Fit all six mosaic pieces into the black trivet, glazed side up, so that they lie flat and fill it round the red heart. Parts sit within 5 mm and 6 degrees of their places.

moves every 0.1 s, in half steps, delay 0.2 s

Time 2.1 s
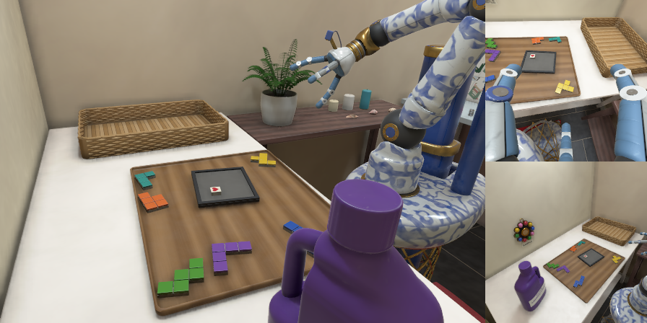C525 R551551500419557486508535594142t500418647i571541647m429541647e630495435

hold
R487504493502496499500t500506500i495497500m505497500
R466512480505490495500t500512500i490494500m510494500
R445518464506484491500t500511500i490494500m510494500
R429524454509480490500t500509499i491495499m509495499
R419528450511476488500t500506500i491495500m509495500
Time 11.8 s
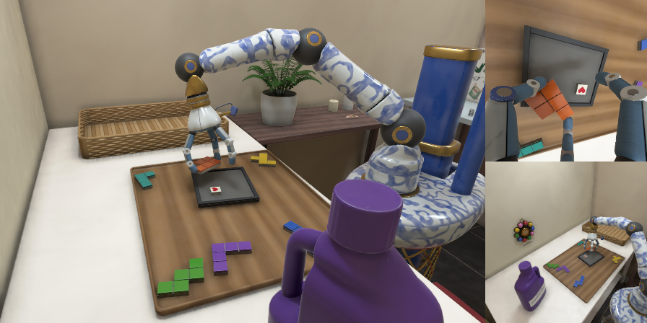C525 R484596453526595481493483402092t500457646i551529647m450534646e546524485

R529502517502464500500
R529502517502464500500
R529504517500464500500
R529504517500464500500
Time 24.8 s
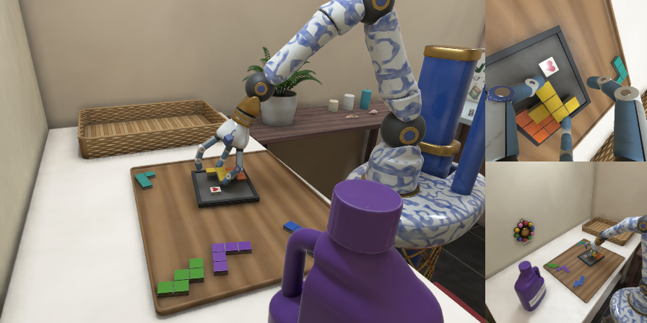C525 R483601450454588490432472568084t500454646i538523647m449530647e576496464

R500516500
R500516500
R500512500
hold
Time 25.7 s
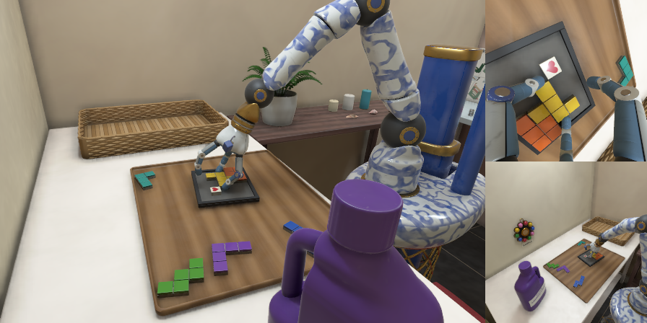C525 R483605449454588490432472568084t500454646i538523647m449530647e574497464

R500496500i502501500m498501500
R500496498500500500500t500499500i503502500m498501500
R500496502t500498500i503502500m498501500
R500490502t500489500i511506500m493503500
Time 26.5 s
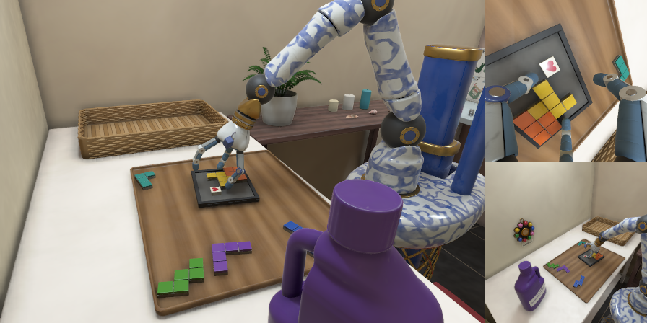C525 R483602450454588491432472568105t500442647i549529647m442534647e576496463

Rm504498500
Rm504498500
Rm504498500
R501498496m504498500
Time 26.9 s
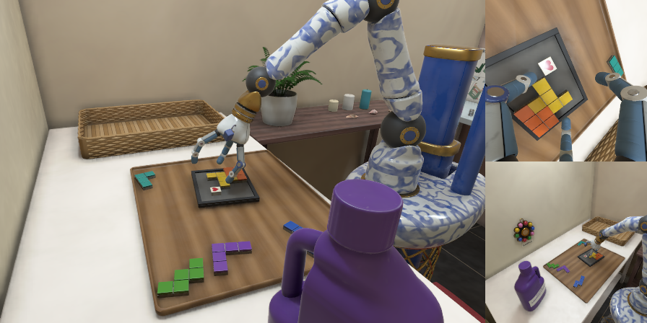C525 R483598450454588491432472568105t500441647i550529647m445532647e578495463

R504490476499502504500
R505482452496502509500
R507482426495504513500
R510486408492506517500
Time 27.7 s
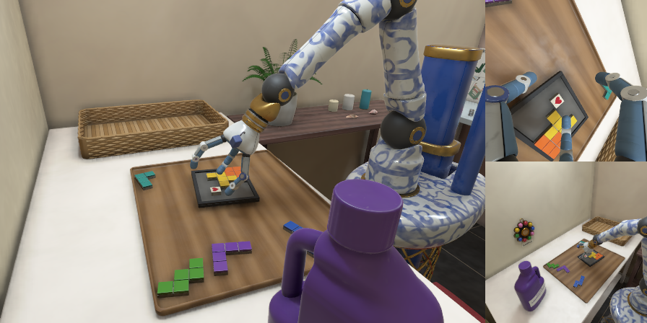C525 R485593426441580488440467573102t500441647i550529647m449530647e584494453

R510500416494504517500
R510502406494506517500
R508504397493506519500
R509508395493506521500
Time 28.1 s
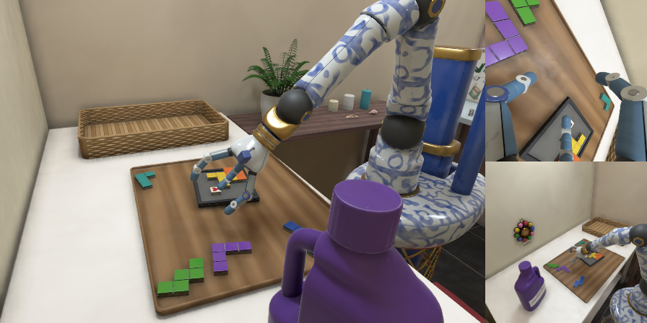C525 R487593407432572487447464577102t500441647i551529647m449530647e590496435

R510512399495506521500
R509516410495506519500
R507524428496504516500
R504528456498502510500
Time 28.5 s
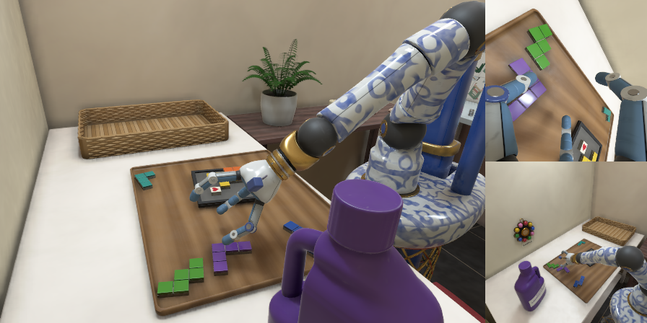C525 R490595384422561487456461581102t500441647i551529647m449530647e601508409

R501524478
R501512494
R500504500
hold
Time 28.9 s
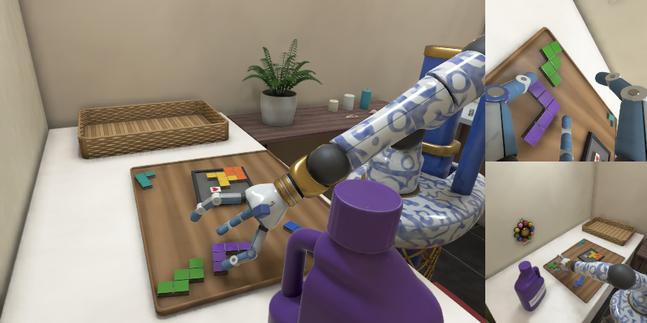C525 R490599375418556487459460582102t500441647i551529647m449530647e608520396

R500500500
R500504500
R500516500500502502500
R500526500
R500526500
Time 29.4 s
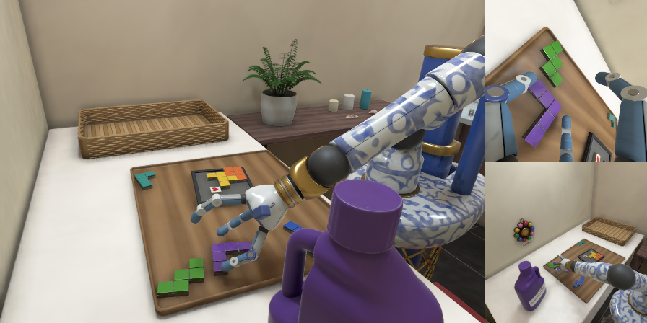C525 R490600375418556487459460582102t500441647i551529647m449530647e608520396

R500518502
R500508502
hold
hold
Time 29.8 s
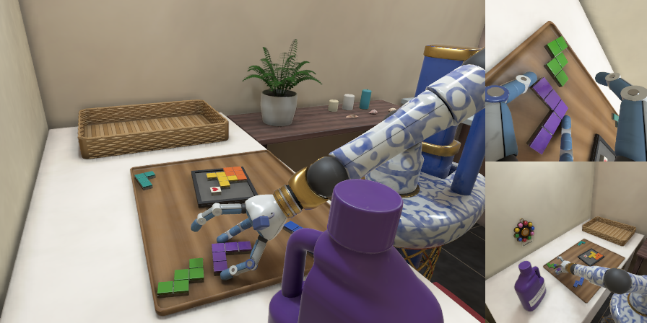C525 R490605375418555487460460582102t500441647i551529647m449530647e608524393

Rt500513500m508494500
Rt500516500m509493500
hold
Rt500513499
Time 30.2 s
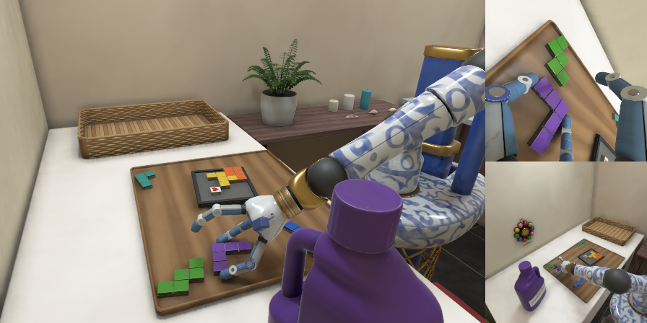C525 R490605375418555487460460582095t500447647i551529647m452528647e607525393

Rt500512498
Rt500512498
Rt500511498
Rt500509498
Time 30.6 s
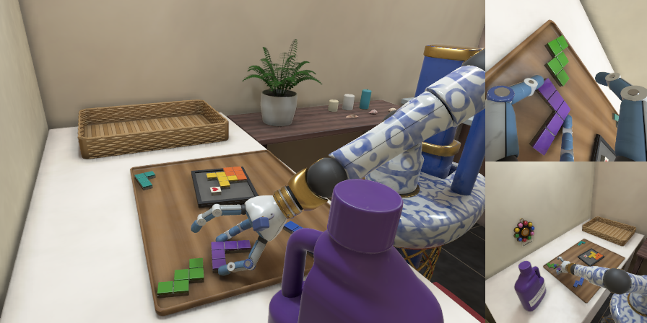C525 R490605375418555487460460582093t500453647i551529647m452531647e607525393

Rt500507498
hold
hold
R500492500
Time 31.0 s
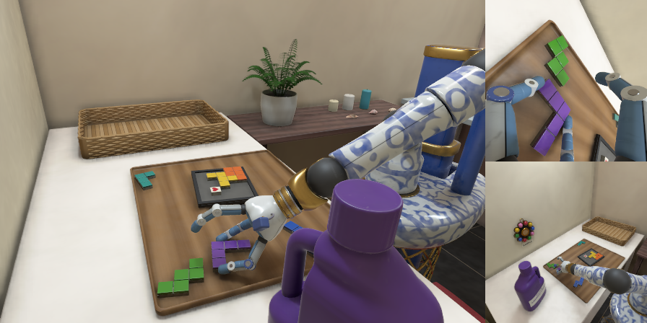C525 R490605375418555487460460582093t500454646i551529647m451532647e607525393

R500482500
R500470500
R500462500
R500474500
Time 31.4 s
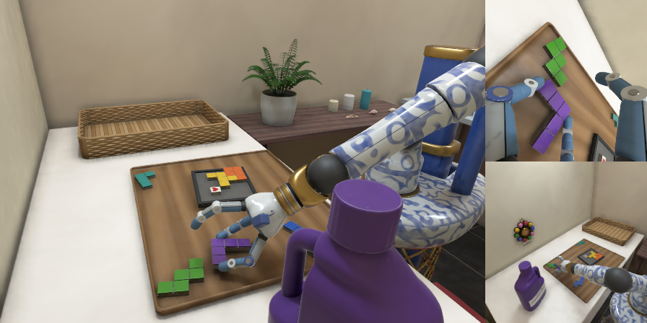C525 R490603375418555487460460582093t500454646i551529647m451532647e608523394

R500490500
R500498500502500500500
hold
hold
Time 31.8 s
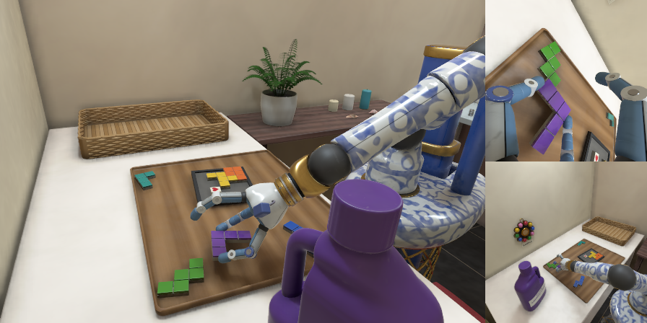C525 R490598375418555487460460582093t500454645i551529647m451532647e608520396

R495490519500498500500
R490480543
R485478571500498498500
R482482586503496497500
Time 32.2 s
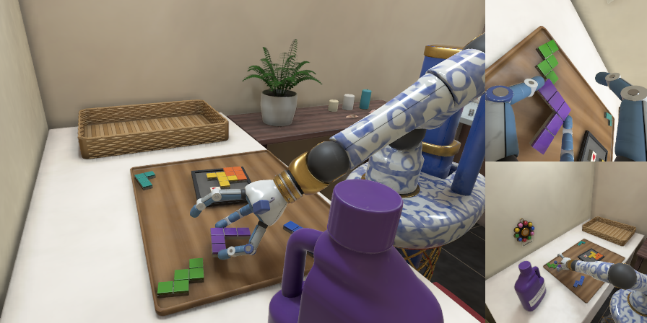C525 R490597378418555487460459582093t500454645i551529647m451532647e608519397

R480486594503496497500
R479488598501496496500
R479492596500496498500e454462563
R479494598502496499500e457472558
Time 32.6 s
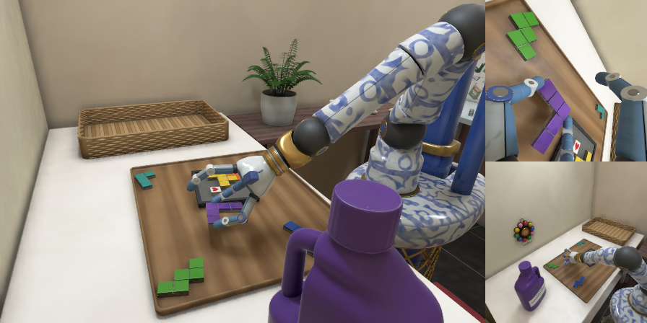C525 R485594397419557486457458580093t500454645i551529647m451532647e600509408

R479496596503496497500e456474564
R479498596503496497500
R479500596502496499500
R479502596500496498500
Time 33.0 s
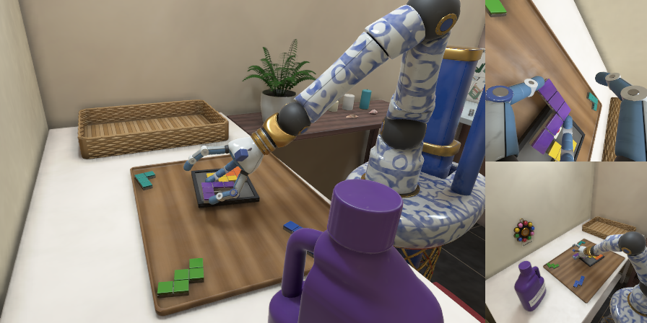C525 R480593418420559484454458578093t500454645i551529647m451532647e590501422

R477504595501496496500
R477508595503496497500e456504537
R482514584e458512521
R486520567500498498500e459516515
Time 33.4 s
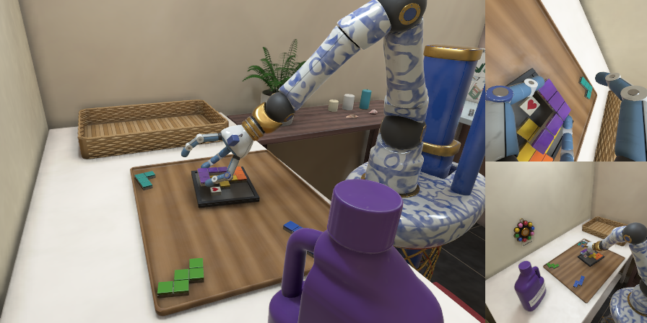C525 R475594440422560483451458576093t500454645i551529647m451532647e581499436

R489520545
R494518525
R498510510502500500500
R501504504
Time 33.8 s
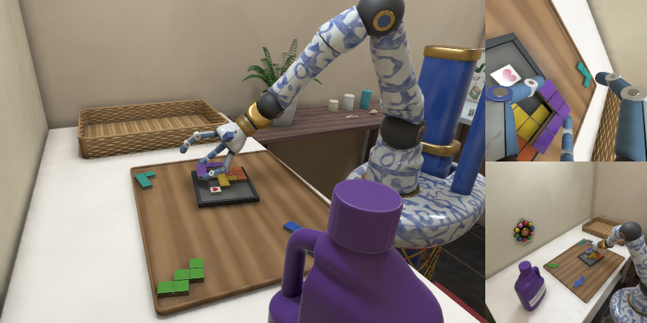C525 R472598453423561482449458575093t500454645i551529647m451532647e572502439

hold
hold
R500502500
R500506502502502500500
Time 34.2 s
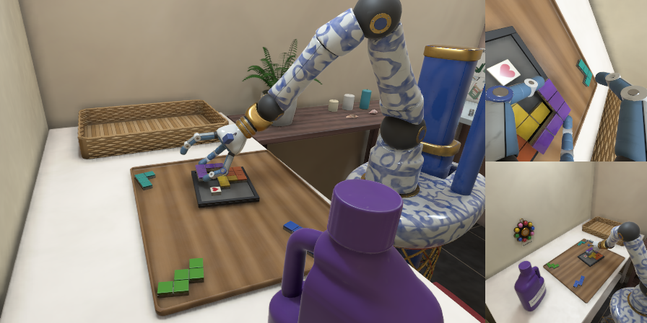C525 R472599454423561482449457574093t500454645i551529647m451532647e571503439

R500510502
R500514500
R500512500
R500508500
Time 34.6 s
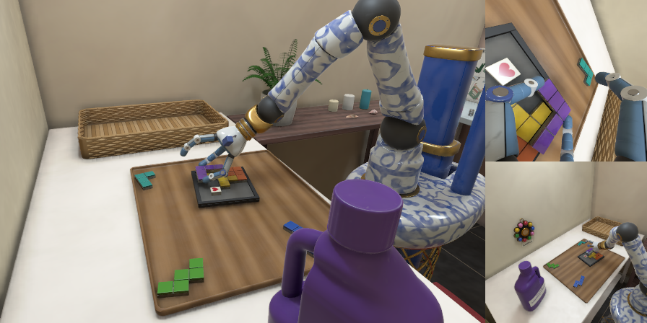C525 R472601454423561483449456574093t500454645i551529647m451532647e569504437

hold
hold
hold
R500500502500502500500t500499501m504496500
R498498501500504500500t500501500m500500501
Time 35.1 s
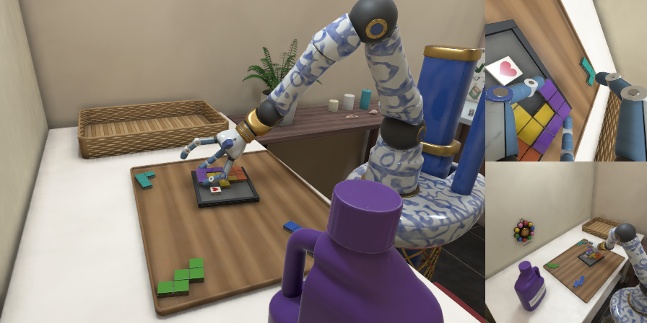C525 R472603454422561483450456574093t500454645i551529647m451532647e568505437

Rt500499500i501501500m499501500
Rt500500499i502501500m498501500
Rt500498500i503502500m498501500
R500496500t500497500i503502500m497501500
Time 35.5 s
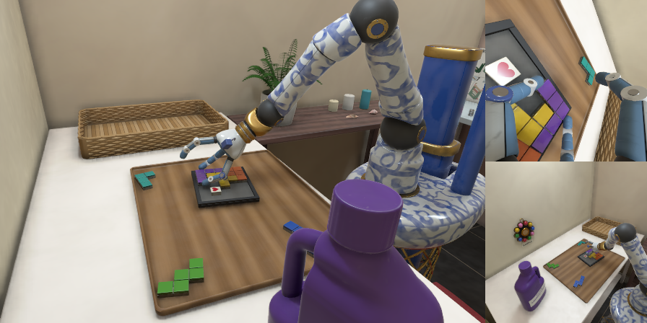C525 R472602454422561485451456575095t500453646i551530647m450533647e569505436

R500490500t500492501m497500500
R500482500t500491501i501500500m498499500
R500470500i499499500m500498500
R500466500t500496500i497498500m502497500
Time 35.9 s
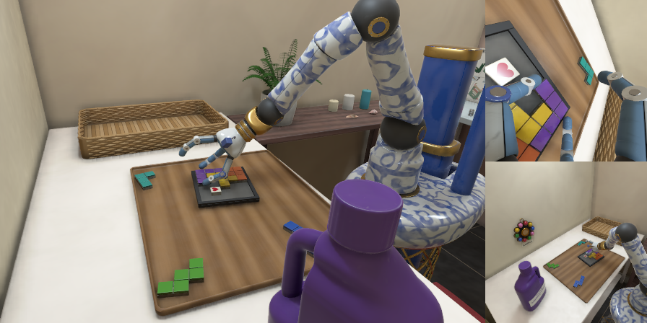C525 R472601454422561485451456575103t500447646i554532647m447533647e569504437

R500476500m503497500
R500492500
hold
hold
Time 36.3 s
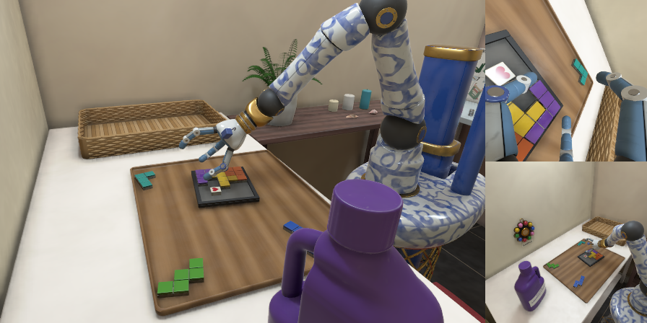C525 R472595454422561485451456575103t500442646i551530647m448530647e574500440

R516492485501508496500t500501500i498499500m501499500
R533486467499516494500t500507500i493496500m506496500
R549484450500524490500t500511500i490494500m509494500e566478481
R559492440501528488500t500510500i490494500m509494500
R565496433501532486500t500507500i496497500m509495500
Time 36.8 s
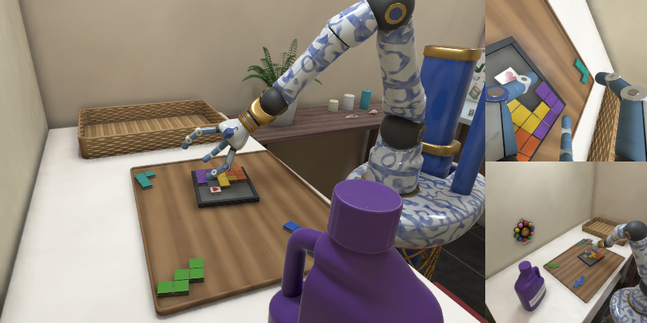C525 R475594451423563489455458578098t500443646i549529647m450529647e579498440

R567498434499534485500i496497500m504498500
R565498433497534487500t500504500i496498500m504498500
R563500433497532487500t500502500m504498499
R563500433497534487500t500508499i489494498m512493498e555516458
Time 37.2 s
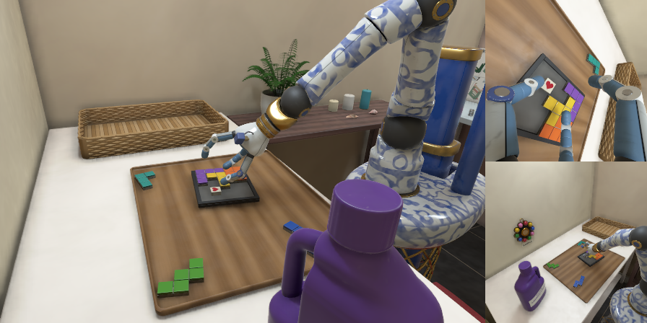C525 R489593437429570506470462587077t500454646i541523647m461523647e595496431

R563502433497534487500t500502500i497498500m503498500e548516464
R563502435496534489500i501500500m498501500e540516468
R563504433495534488500e534518469
R563506433495532488500e528518470
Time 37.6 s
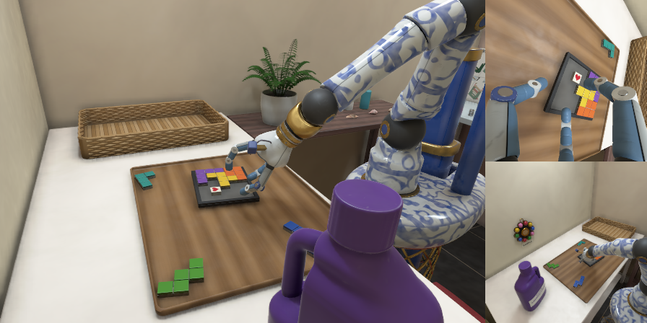C525 R504593423439577520489467594061t500460646i533519646m468518646e608499421

R563510433493532488500t500499500
R563512433492534490500i501501500
R563516435492534490500
R557520442492530492500
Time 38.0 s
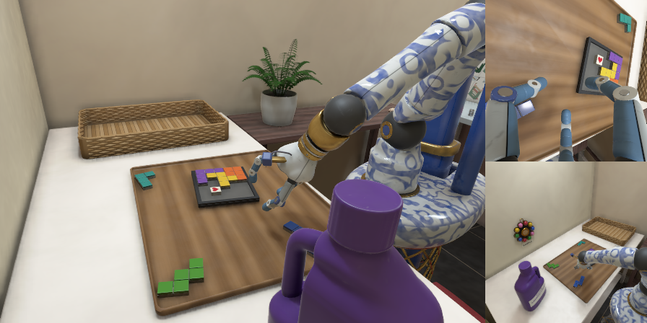C525 R519595409452583529509472596069t500458646i537521646m463521646e615503415

R546522451492526492500
R531524466495518495500
R517524481497510497500
R506516491
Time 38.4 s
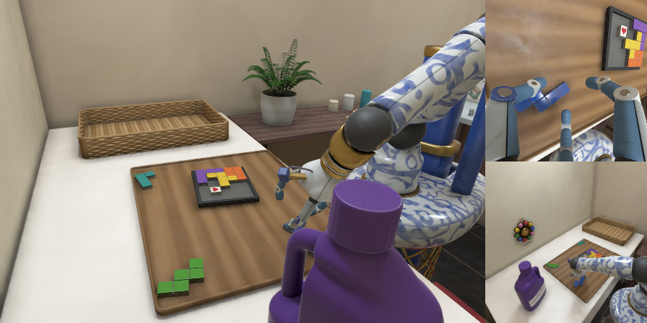C525 R532599396464587533529477593070t500457646i537521646m463521646e619508408

hold
R500500500
hold
R500502500
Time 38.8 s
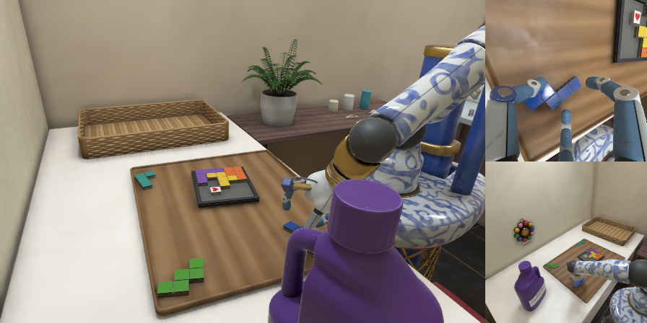C525 R534603394467588533533478592070t500457646i537521646m463521646e619510406

R500514500
R500524500
R500526500
R500520502
R500512502
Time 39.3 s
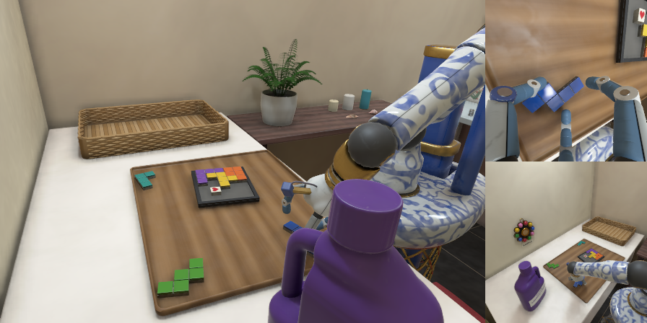C525 R534606394467588533533478592070t500457646i537521646m463521646e618511405

hold
hold
Rt500501500m506497500
Rt500511500
hold
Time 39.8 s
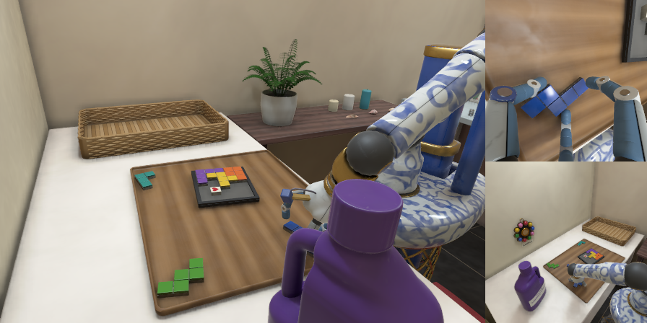C525 R534609394467588533533478592070t500457646i537521646m463521646e618512403

Rt500511500m503498500
Rt500511499m505495500
R500500500500500502500t500512498m506492499
Rm506489499
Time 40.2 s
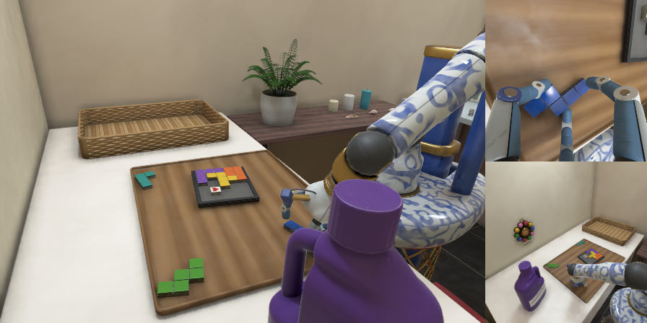C525 R534609394467588533533478592063t500465647i537521646m467521647e618512403

Rt500508497m506486497
R500500500t500506496
Rt500505496
hold
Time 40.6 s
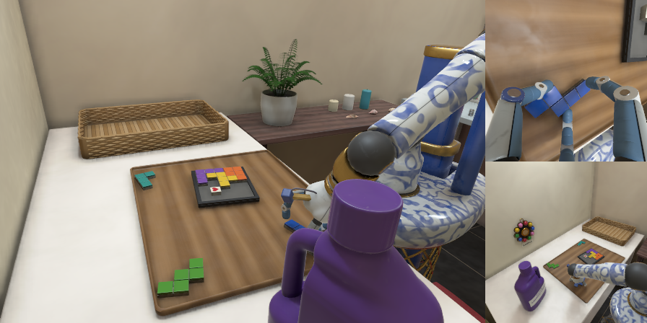C525 R534609394466588533533478592061t500468647i537521646m466523647e618512403

hold
R500492500
R500482500
R500470500
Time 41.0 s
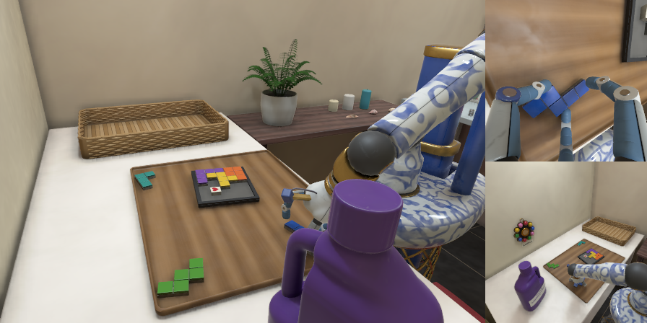C525 R534609394466588533533478592062t500465646i537521646m465520647e618512403

R500462500
R500474500
hold
R498498500
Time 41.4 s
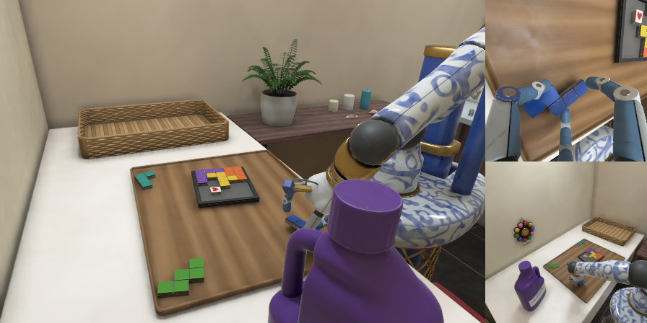C525 R534603394466588533533478592063t500465646i537521646m464519647e619510406

hold
R500498502500498500500
R494492507500490500500
R487486511500482498500
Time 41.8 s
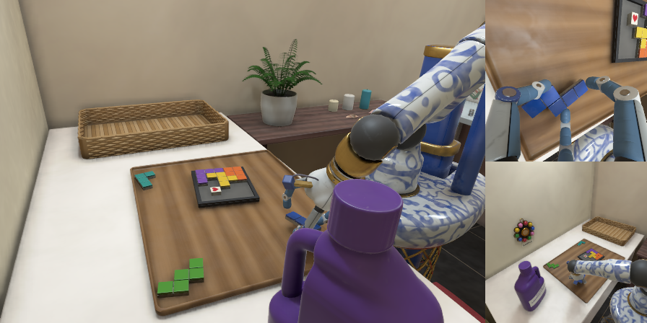C525 R534602394466588533533478592063t500465646i537521646m464519647e619510407

R482486516500472498500
R478490522500466500500
R478490524500462500500
R476492523500462500500
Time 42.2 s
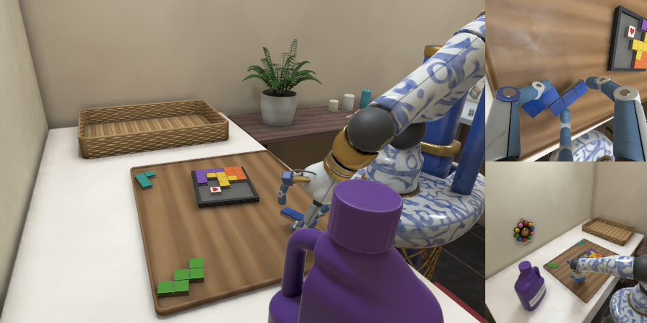C525 R531599396462588529520478595063t500465646i537521646m464519647e618506411

R476494523500462500500
R476494523500462500500
R476494523500462500500
R476494523500462500500
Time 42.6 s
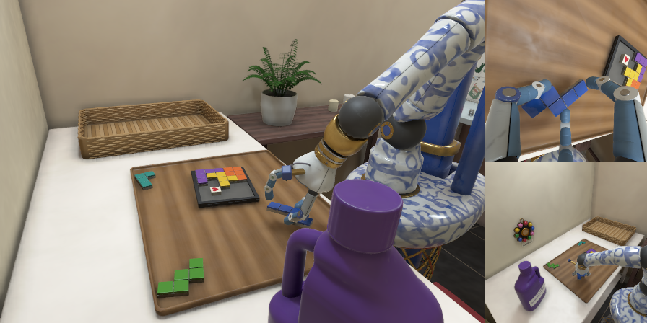C525 R526598401456588517492477597063t500465646i537521646m464519647e615499421

R476494523500464500500
R476496525500464500500
R476496523500462500500
R476496523500462500500
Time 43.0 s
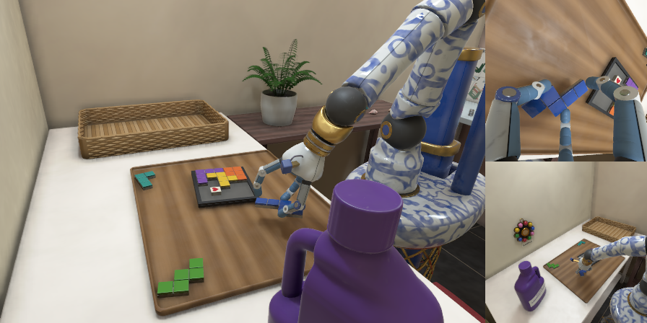C525 R520597406453588504465477591063t500465646i537521646m464519647e609494432

R474496523500462500500
R474498523500462500500
R474498523500462500500
R476496525500462500500
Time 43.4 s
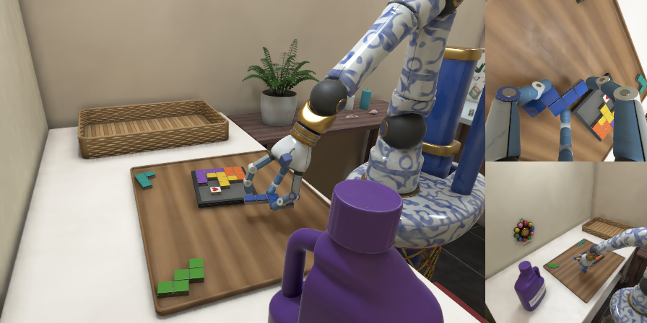C525 R515596410453588491441476577063t500465646i537521646m464519647e602491444

R476496525500462500500
R474496525500462500500
R472498524500462502500
R472498522500462502500
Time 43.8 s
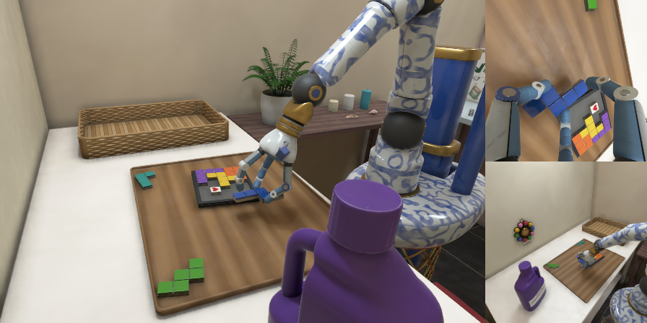C525 R509596415458588479422476558063t500465646i537521646m464519647e597491450

R474498523500462502500
R474500525500462500500
R474500525500462500500
R472500524500460502500
